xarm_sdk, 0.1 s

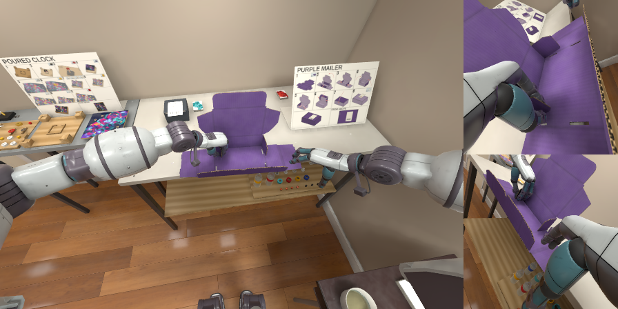R 481 -332 916, 15 12 -98, 76 63 19, 119, tips 21 -12 152, 30 128 154, 6 128 154. L 632 17 874, 20 -6 -98, -46 88 -15, 0, tips 19 -49 152, 29 -66 155, 6 -68 155. Base. Head -4 53. Camera 136 -5 1511, 60 -4 -80, -7 -100 0
right.set_servo_cartesian([481.0, -331.6, 915.7, 169.0, 0.1, 129.7])
right.set_gripper_position(850)
right.move_thumb(21.3, -11.7, 152.4)
right.move_index(30.1, 127.8, 154.1)
right.move_middle(5.7, 128.0, 154.4)
left.set_servo_cartesian([632.3, 16.8, 874.2, -171.4, 8.2, -151.0])
left.set_gripper_position(0)
left.move_thumb(19.0, -49.0, 151.9)
left.move_index(29.1, -65.9, 154.8)
left.move_middle(6.1, -67.6, 155.0)
base.move(0.0, 0.0, 0.0)
head.move(-4.0, 52.8)

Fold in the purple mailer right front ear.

right.set_servo_cartesian([473.7, -329.1, 909.6, 167.2, 0.4, 127.2])
right.set_gripper_position(844)
right.move_thumb(21.5, -11.7, 152.2)
right.move_index(30.2, 127.4, 154.3)
right.move_middle(5.8, 128.1, 154.4)
left.set_servo_cartesian([631.5, 17.8, 863.6, -171.6, 7.9, -151.0])
left.move_thumb(23.1, -60.8, 148.3)
left.move_index(28.8, -54.8, 150.5)
left.move_middle(6.4, -61.4, 152.2)
